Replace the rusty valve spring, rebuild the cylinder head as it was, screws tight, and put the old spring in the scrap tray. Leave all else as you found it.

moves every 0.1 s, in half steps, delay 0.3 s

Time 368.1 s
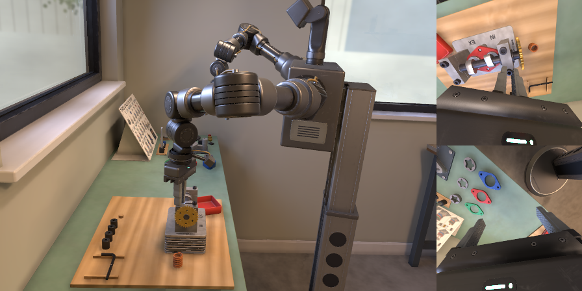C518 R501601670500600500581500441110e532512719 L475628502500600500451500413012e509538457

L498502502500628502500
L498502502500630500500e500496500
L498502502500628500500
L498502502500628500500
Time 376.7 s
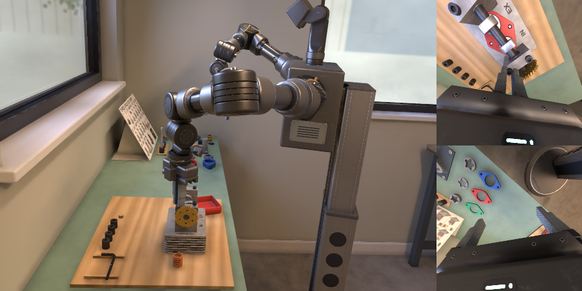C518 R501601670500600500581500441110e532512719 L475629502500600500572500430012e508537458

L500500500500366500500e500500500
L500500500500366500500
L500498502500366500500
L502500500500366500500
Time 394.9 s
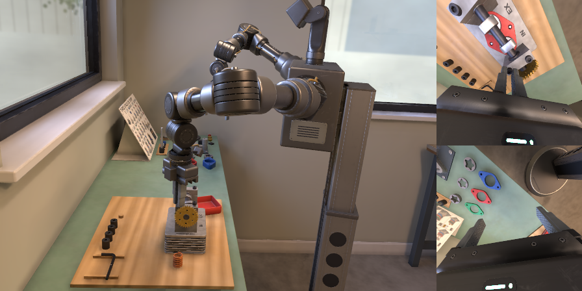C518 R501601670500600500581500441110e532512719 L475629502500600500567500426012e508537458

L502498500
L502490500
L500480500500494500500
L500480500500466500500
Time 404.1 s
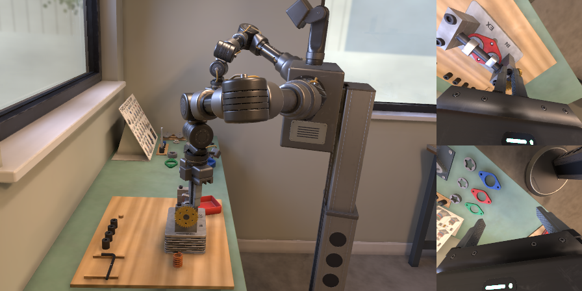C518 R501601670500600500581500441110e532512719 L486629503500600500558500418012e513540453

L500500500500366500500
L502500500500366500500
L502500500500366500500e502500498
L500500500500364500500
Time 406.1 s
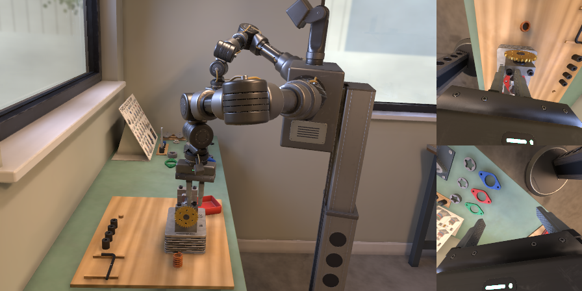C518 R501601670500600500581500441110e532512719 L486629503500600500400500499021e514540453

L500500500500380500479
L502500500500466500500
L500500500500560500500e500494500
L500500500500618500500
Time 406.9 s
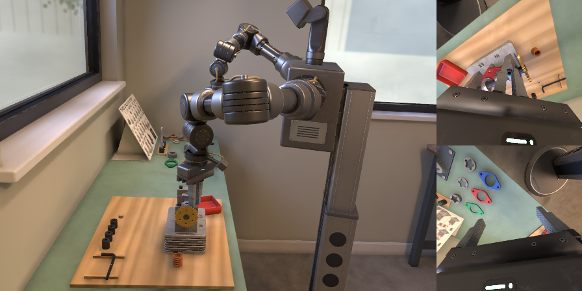C518 R501601670500600500581500441110e532512719 L486629503500600500428500430012e514540453

L500500500500634500500
L500500500500634500500
L500500500500636500500e500498500
L500500500500634500500
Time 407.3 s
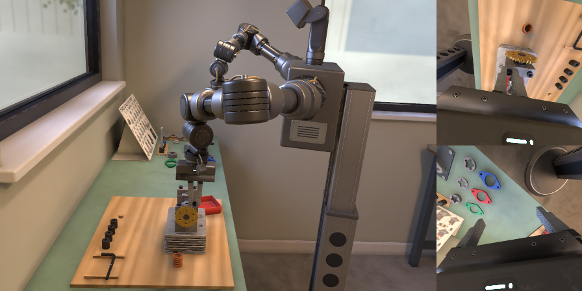C518 R501601670500600500581500441110e532512719 L486629503500600500401500513012e514540453

L500500500500636500500
L500500500500634500500e500498500
L500500500500634500500
L500500500500634500500
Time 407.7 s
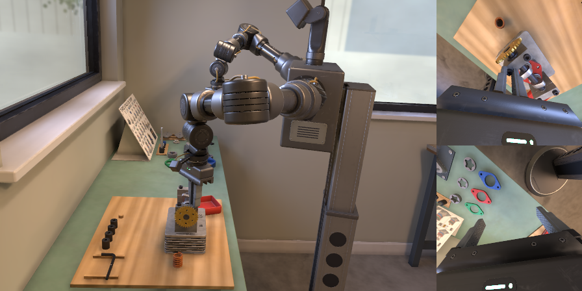C518 R501601670500600500581500441110e532512719 L486629503500600500448500586012e514540453

L500500500500636500500e500498498
L500500500500634500500
L500500500500634500500
L500500500500634500500e502498498
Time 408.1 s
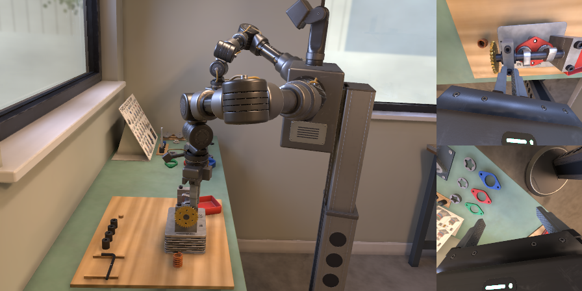C518 R501601670500600500581500441110e532512719 L486629503500600500535500594012e513540453

L500500500502634500500
L500500500500634500500
L500500500500634500500
L500500500500636500500e498496502
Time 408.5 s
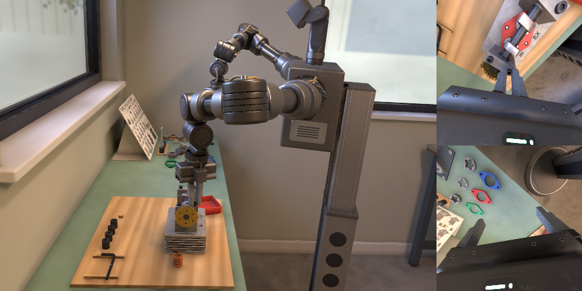C518 R501601670500600500581500441110e532512719 L486629503500600500595500532012e513540453

L500500500500628500500
L500500500500586500500
L500500500500538500500
hold
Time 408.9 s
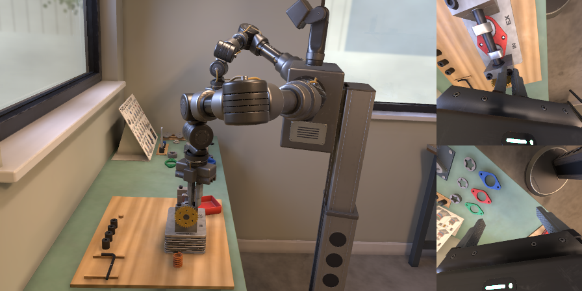C518 R501601670500600500581500441110e532512719 L486629503500600500584500446012e514540453

hold
L500500500500450500510
L500500500500400500509e500498500
L500500500500368500500
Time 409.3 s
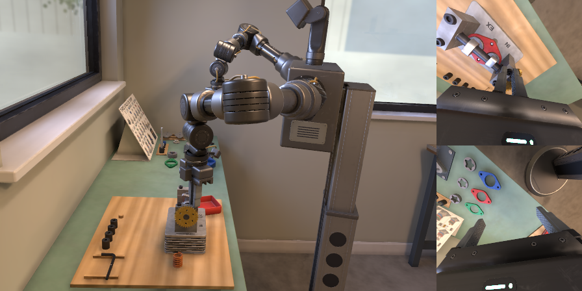C518 R501601670500600500581500441110e532512719 L486629503500600500558500418012e514540453

L500500500500366500500
L502500502500366500500e500498500
L502498500500366500500
L500498500500366500500
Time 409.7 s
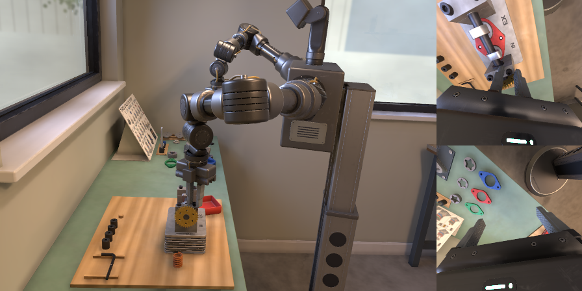C518 R501601670500600500581500441110e532512719 L486629503500600500591500458022e513540453

L500500500500364500500
L500500500500364500500e498498504
L500500500500364500500
L500500500500366500500
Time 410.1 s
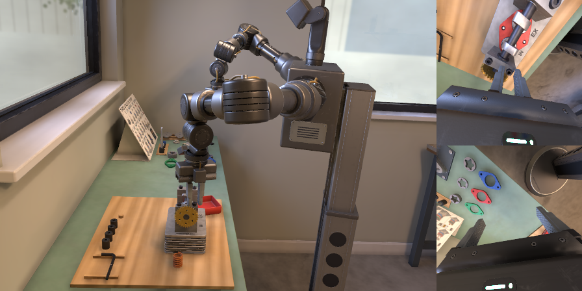C518 R501601670500600500581500441110e532512719 L486629503500600500590500544021e514540453

L502500500500366500500e500500500
L500500500500366500500
L500500500500366500500
L500500500500366500500e498500504
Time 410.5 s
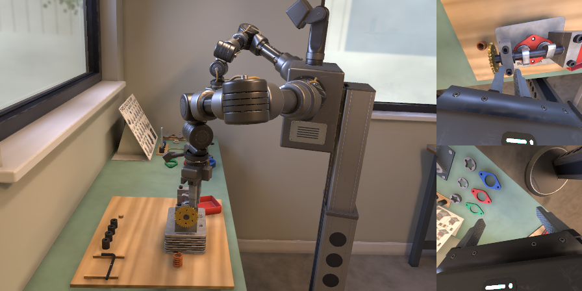C518 R501601670500600500581500441110e532512719 L486629503500600500521500598021e514541453

L500500500500364498500
L500498500500366500500
L502500500500366500500e500498502
L502500500500366500500
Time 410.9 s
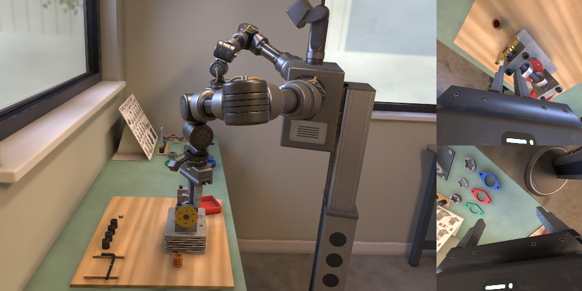C518 R501601670500600500581500441110e532512719 L486629503500600500437500577021e514541453

L500500500500364498500
L500498500500364498500
L500500500500366500500e498498504
L500500500498366500500
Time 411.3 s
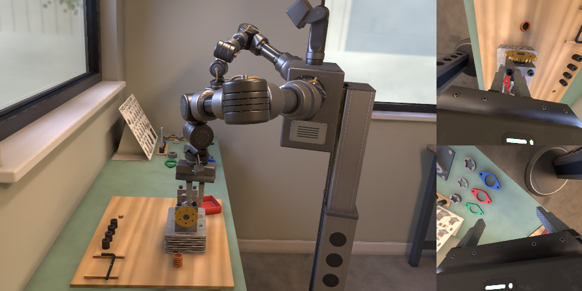C518 R501601670500600500581500441110e532512719 L486629503500600500400500499021e514540453

L500500502500382500479
L500500502500466500500
L502500500500558500500
L500500498500618500500e500496502
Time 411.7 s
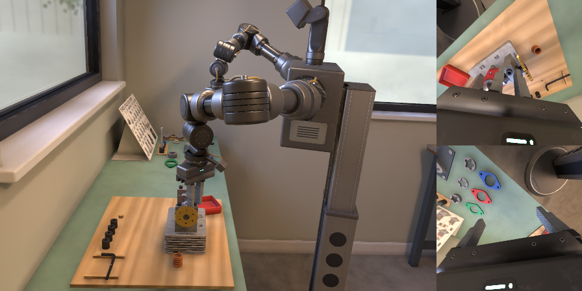C518 R501601670500600500581500441110e532512719 L486629503500600500439500421021e514540453

L500500500500632500500
L500500500500636500500
L500500500500634500500e500498500
L500500500500636500500
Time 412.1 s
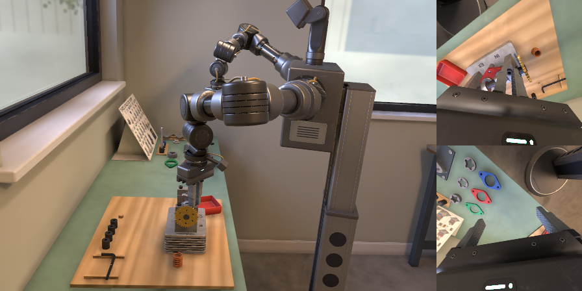C518 R501601670500600500581500441110e532512719 L486629503500600500428500430012e513541453

L500500500500634500500
L500500500500634500500
L500500500500634500500e500496498
L500500500500634500500
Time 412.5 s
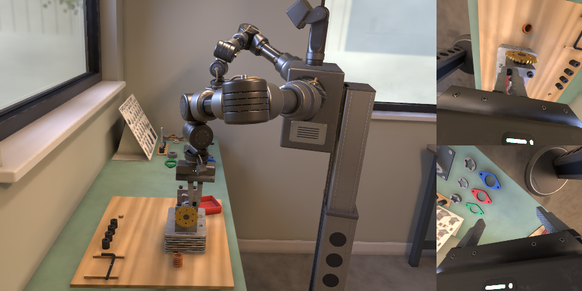C518 R501601670500600500581500441110e532512719 L486629503500600500401500513012e513540453

L500500500500634500500
L500500500500634500500
L500500500500634500500e500496500
L500500500500636500500
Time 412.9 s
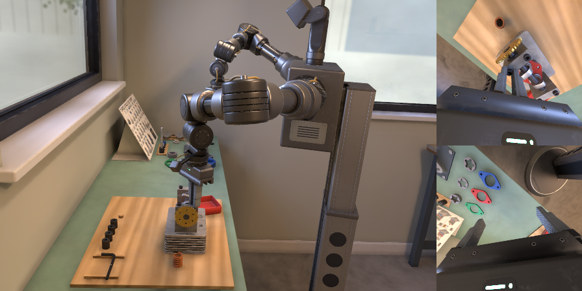C518 R501601670500600500581500441110e532512719 L486629503500600500448500586012e513540453

L500500500500636500500
L500500500500634500500
L500500500500634500500e500496502
L500500502500636500500
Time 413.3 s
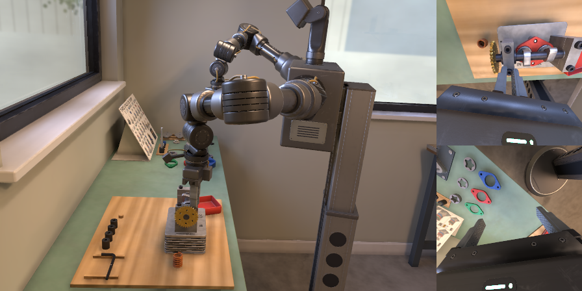C518 R501601670500600500581500441110e532512719 L486629503500600500535500594012e513540453

L500500502500634500500
L500500502500634500500
L500500502502634498500e500496500
L500500502502636498500
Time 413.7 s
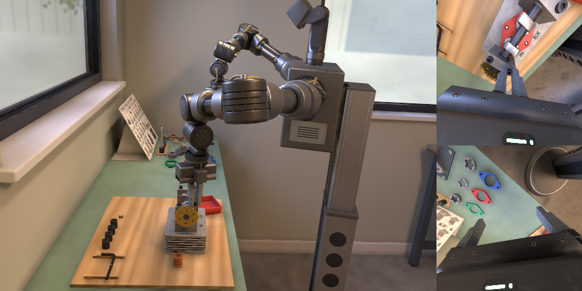C518 R501601670500600500581500441110e532512719 L486629503500600500595500531012e513540453

L500500502500626500500
L500500500500584500500
L500500500500538500500
hold
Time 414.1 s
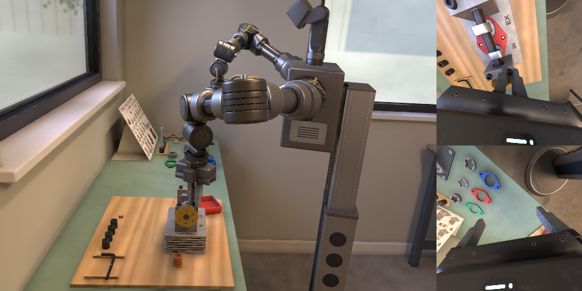C518 R501601670500600500581500441110e532512719 L486629503500600500584500445012e513540453

hold
L500500500500450500510
L500500500500400500500e500496502
L500500502500370500500
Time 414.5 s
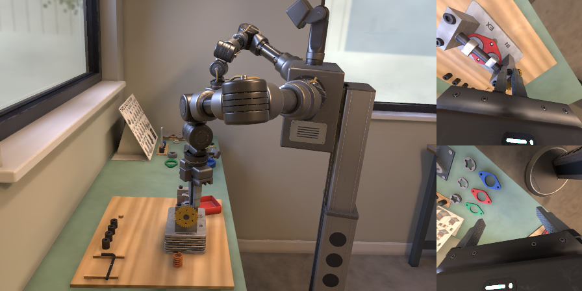C518 R501601670500600500581500441110e532512719 L486629503500600500558500418012e513540453

L500500502500368500500
L502498500500366500500
L502500498500366500500e500496502
L500500500500364500500
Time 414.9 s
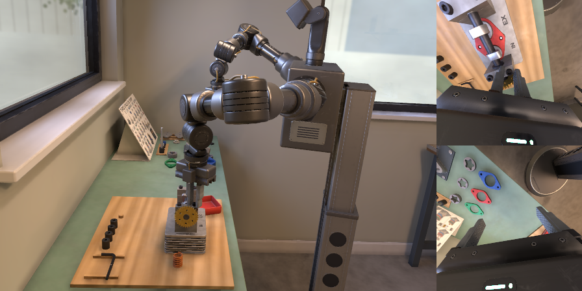C518 R501601670500600500581500441110e532512719 L486629503500600500591500458022e513540453

L500500500500364500500
L500500500500366500500
L500500500498366500500
L500500500498366500500e498496500
